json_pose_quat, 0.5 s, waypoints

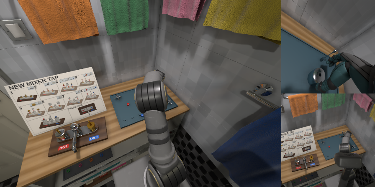R 529 -227 76, 1 0 -100, 90 -44 1, 61, tips 13 2 105, 20 76 105, 5 76 105. Base. Camera 13 122 623, 65 -32 -69, -45 -90 0
{"arm": {"position": [0.529, -0.227, 0.076], "rotation": [0.002, 0.848, 0.531, 0.002], "gripper": 0.061, "thumb": [0.013, 0.002, 0.105], "index": [0.020, 0.076, 0.105], "middle": [0.005, 0.076, 0.105]}, "base": [0.000, 0.000, 0.000]}

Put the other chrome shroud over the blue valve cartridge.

{"arm": {"position": [0.529, -0.227, 0.039]}}
